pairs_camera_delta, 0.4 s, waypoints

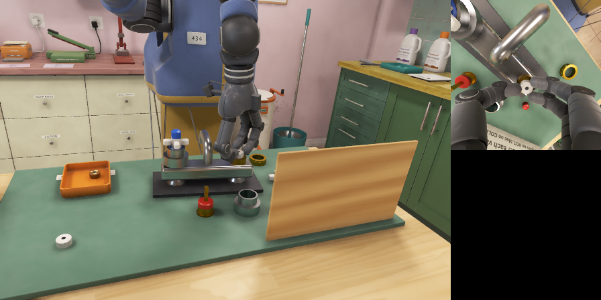R 30 9 760, 1 86 51, 55 -43 71, 12, tips 0 -19 159, 15 16 160, -15 15 160. Base. Camera 410, 6 -91 -41

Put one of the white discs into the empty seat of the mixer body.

position x=-1 y=+3 z=+1 grip=-12 thumb thumb_x=+0 thumb_y=+4 thumb_z=-2 index index_x=+0 index_y=-4 index_z=-2 middle middle_x=+0 middle_y=-4 middle_z=-2 | base forward=+0 left=+0 turn_left=+0.0
